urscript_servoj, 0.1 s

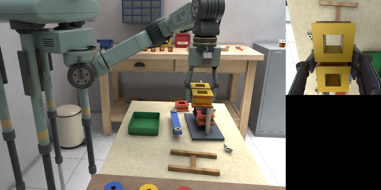R joints -39 116 79 85 65 102 20, 740 -79 186, 0 1 -100, -95 -32 0, 57. Torso joints 585. Base. Camera 886 -757 429, -42 84 -33, 90 44 -1
servoj([-0.6751, 2.0163, 1.3837, 1.4890, 1.1332, 1.7815, 0.3462])
rq_move(134)
set_torso([0.585])
set_base([0.000, 0.000, 0.0000])

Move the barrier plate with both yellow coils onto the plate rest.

servoj([-0.5769, 1.9971, 1.4251, 1.4721, 1.1573, 1.7495, 0.3151])
rq_move(148)
set_base([0.000, 0.000, 0.0002])
